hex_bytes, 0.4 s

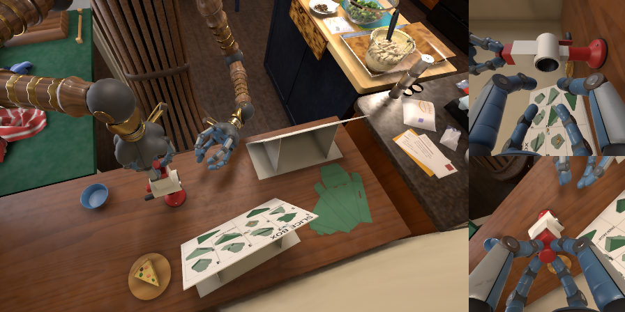R -217 614 290, 0 100 1, 34 1 -94, 26, tips 0 -22 179, 22 0 179, 0 24 179, -23 0 179. L -85 767 388, -55 0 -84, -59 71 39, 57, tips 0 38 179, 38 0 179, 0 -38 179, -38 0 179. Base. Camera 927, 3 88 47, 100 -3 0

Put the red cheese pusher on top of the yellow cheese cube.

7FD7F881D800800800D9C8007838348A17FA8417FA8B084C75E7F3845800800800800800800B59800800800800800800800800800800800800800800800
